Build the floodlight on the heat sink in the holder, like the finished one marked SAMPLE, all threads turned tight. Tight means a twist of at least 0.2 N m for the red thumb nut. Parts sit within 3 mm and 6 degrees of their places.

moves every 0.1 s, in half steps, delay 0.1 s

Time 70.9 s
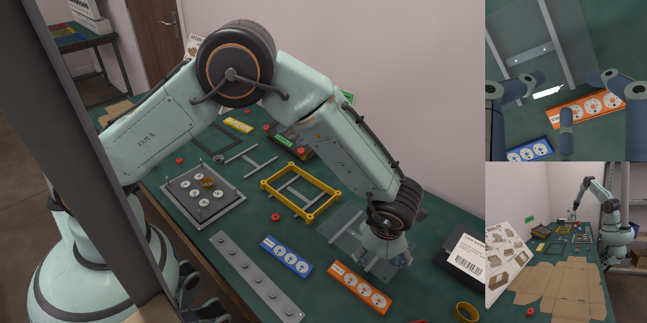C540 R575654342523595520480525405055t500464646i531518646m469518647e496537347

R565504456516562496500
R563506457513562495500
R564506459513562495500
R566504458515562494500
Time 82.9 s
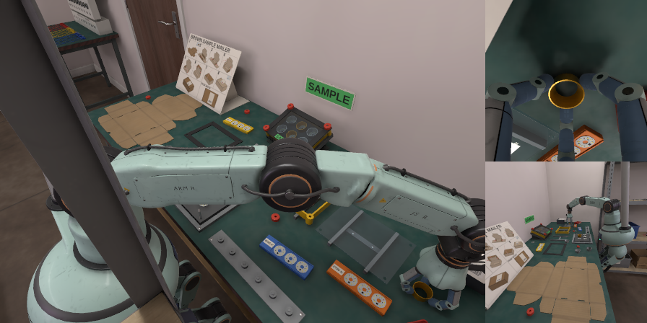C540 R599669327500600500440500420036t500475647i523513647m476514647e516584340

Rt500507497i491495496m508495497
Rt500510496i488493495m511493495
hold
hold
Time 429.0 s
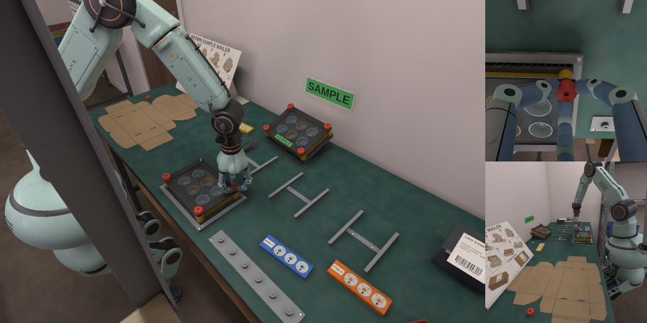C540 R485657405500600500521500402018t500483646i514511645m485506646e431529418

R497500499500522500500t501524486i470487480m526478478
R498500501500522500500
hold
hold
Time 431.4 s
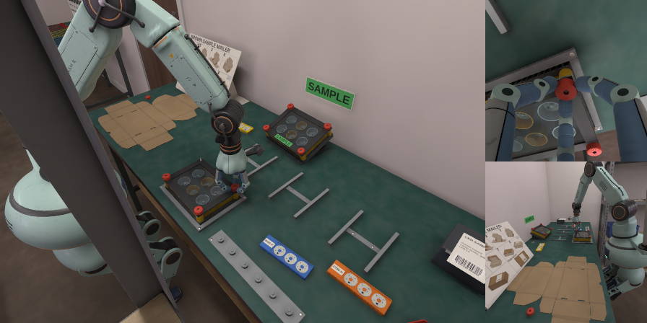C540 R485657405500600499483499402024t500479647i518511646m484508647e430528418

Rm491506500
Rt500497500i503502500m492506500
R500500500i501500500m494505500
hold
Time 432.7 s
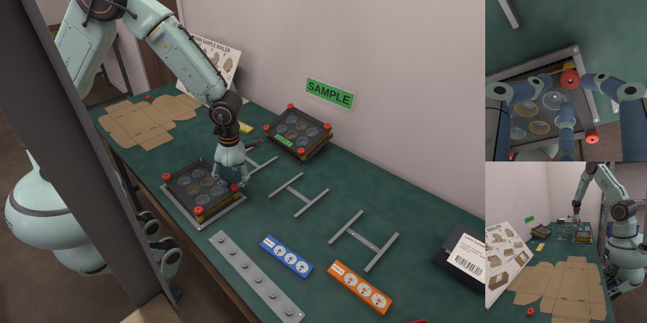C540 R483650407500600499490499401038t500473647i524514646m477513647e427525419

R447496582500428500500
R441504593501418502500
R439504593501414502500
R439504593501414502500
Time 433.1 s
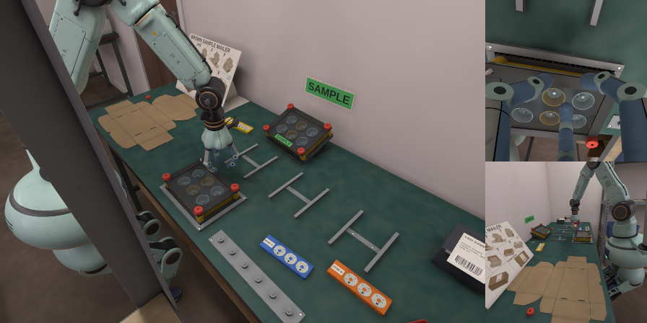C540 R470649427500600499551499414038t500473647i524513646m477513647e416519429

R437504594501414502500
R439506593501416502500
R440506595501416502500
R440504595501416502500
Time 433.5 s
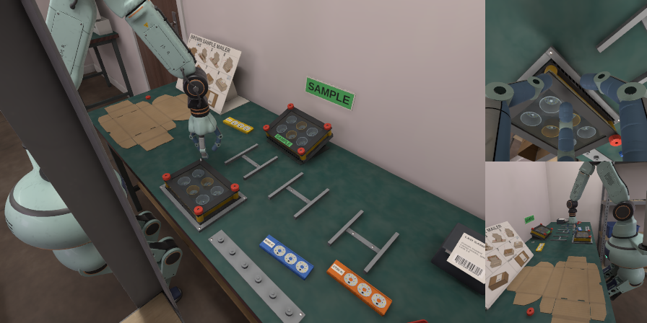C540 R458650445500600499589499455038t500473647i524513646m477513647e411516434

R438504596501414502500
R437506594501416502500
R438504596503416501500
R440504595503416501500
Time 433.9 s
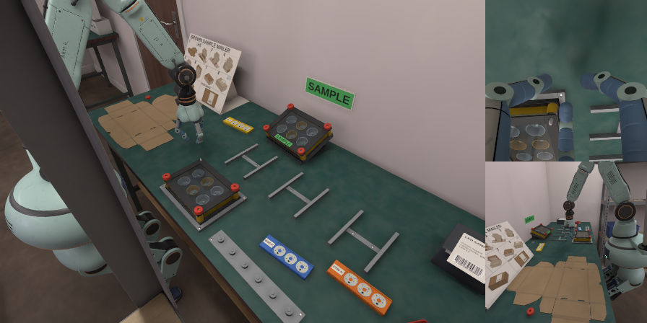C540 R445651465501600498598500518038t500473647i524513646m477513647e405515442

R438504596501414502500
R439506593501416502500
R440506595501416502500
R439506593501416502500
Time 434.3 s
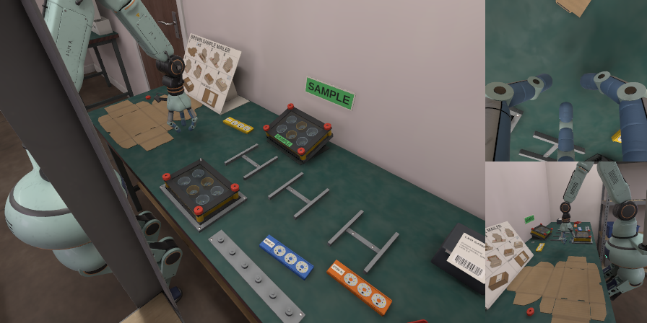C540 R430652488501600499561501579038t500473647i524513646m477513647e400517452

R438504596501416502500
R437504594501416502500
R437506594501414502500
R437506594501416502500
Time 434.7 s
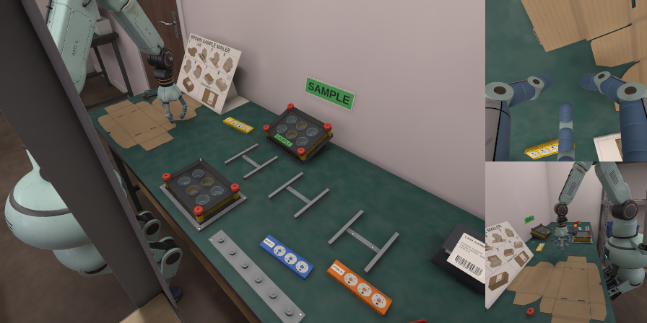C540 R418653506501600499508501600038t500473647i524513646m477513647e397520460

R439506593501416502500
R439504593501416502500
R437504594503416501500
R437506594503414501500
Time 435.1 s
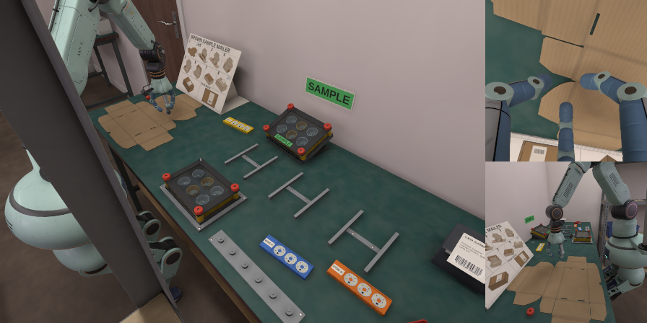C540 R404654527500600499447501584038t500473647i524513646m477513647e392525471

R439506593501416502500
R441504593500416500500
R440504591502416499500
R438506591503416501500
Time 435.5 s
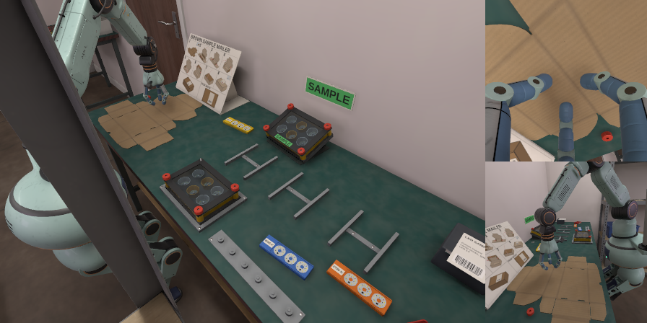C540 R391655548501600499406501535038t500473647i524513646m477513647e386534483

R438506591503416501500
R438504591502416499500
R437504594502414499500
R439506593501414502500
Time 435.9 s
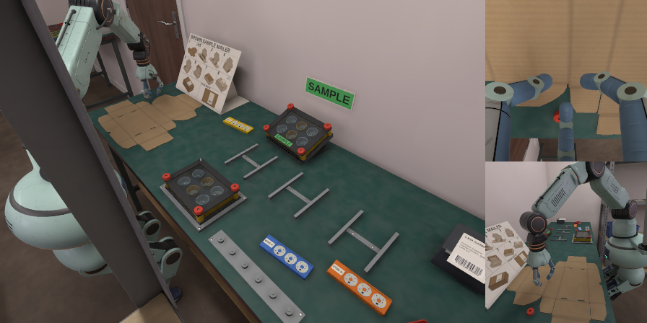C540 R375656571501600499407500464038t500473647i524513646m477513647e376550496

R440506591501416502500
R451512574502432499500
R466522551502454499500
R483520528503476501500
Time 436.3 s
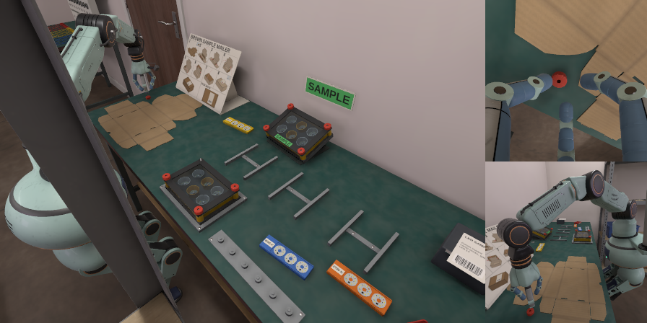C540 R365658586500600499435500424038t500473647i524513646m477513647e370565504

R495510510503490501500
hold
hold
R500502500
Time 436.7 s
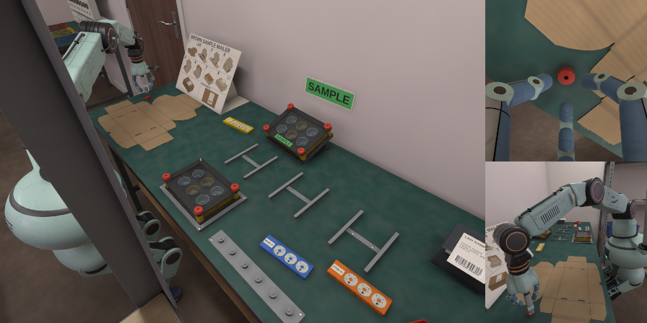C540 R364660588500600500441500420038t500473647i524513646m477513647e368571506

R500518500
R500534500
R500538500
R500532500
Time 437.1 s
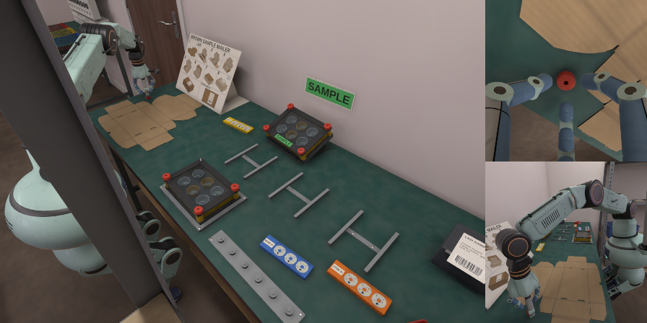C540 R364665588500600500440500420038t500473647i524513646m477513647e368573506

R500524500
R500518500
hold
R500502500
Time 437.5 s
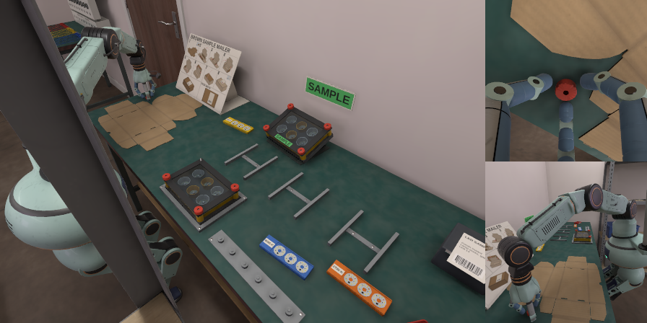C540 R364670588500600500440500420038t500473647i524513646m477513647e368576507

Rt500505500i496498501m505497500
hold
Rt500505500i496498500
Rt500505500i495497500m505497500
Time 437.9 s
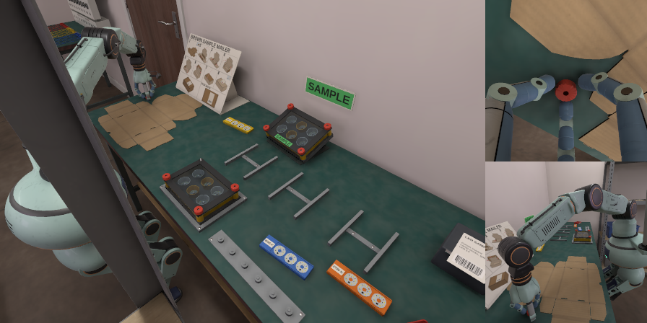C540 R364670588500600500440500420030t500477647i521512647m481511647e368576507

Rt500505500i495497500m505497500
Rt500505500i495497500m505497500
Rt500500499i495497500m501500500
Rt500505497i493496496m507496496
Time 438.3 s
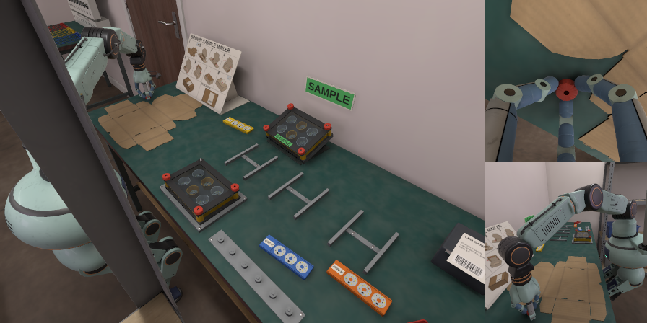C540 R363670588500600500440500420023t500481647i518510648m483510648e368576507

Rt500510495i488493493m513492492
hold
hold
Rm512494494
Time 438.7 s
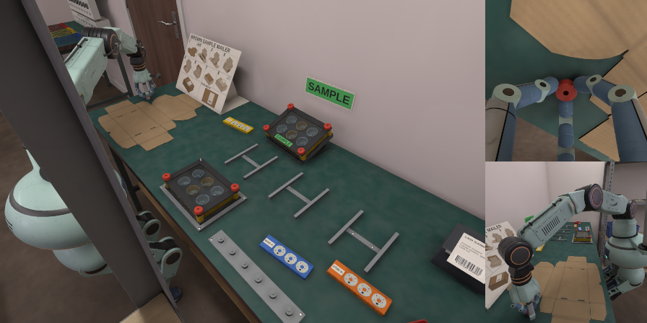C540 R364670588500600500440500420021t500481646i516509646m484508646e368576507

hold
hold
R505474492
R513452478500502500500
R530460450500510500500t500510496i488493494m513493494
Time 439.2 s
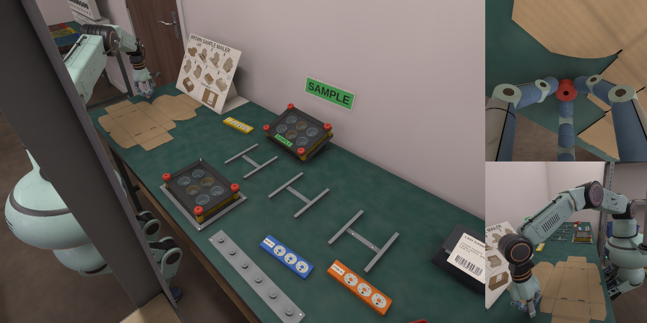C540 R364666587500600500440500420021t500481646i516509646m484509646e369574507

R547478425500520500500i489493494m512493494
R552486412500522500500i488493494m513493494
R554488409498520501500t500511495i487492492m515492492
R555488407498520501500t500512494i485491491m516491491
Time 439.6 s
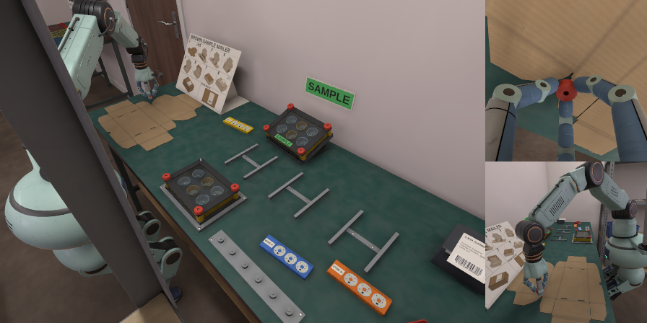C540 R374662570500600501430501429021t500482646i516509646m484509647e375554499

R556488409498520501500t500513494i485490491m517490490
R554488409498520501500
R554490409497520499500
R556490409497520499500
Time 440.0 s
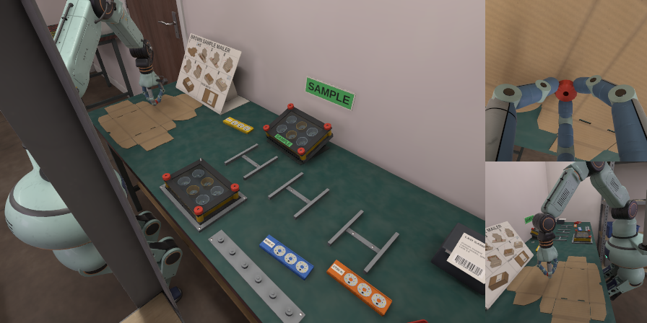C540 R386659550500600501420500440020t500482646i516509646m484508646e383539488

R556488409498520501500
R556488409498520501500
R556488409497520499500
R554490411497520499500
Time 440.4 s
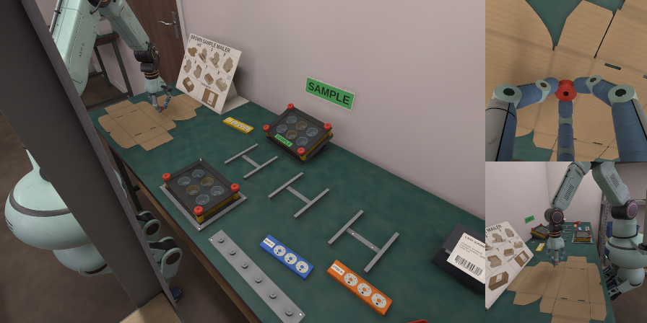C540 R398657530500600501412500453020t500482646i516509646m484508646e389529476

R556490409500520500500
R556490409500520500500
R556488409497520499500t500511495i488492494m515493492
R556488409497520499500t500512495i487491493m517492491
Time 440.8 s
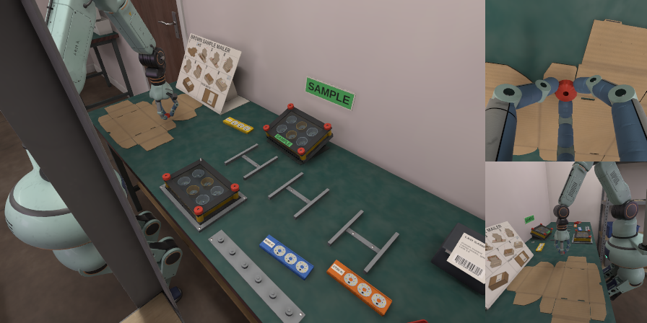C540 R410654510500600501405500468020t500482646i516509646m484508646e394521464

R556490409497518499500t500513494i486490492
R556490409497518499500m517491491
R556488411498520501500
R556488411498520501500
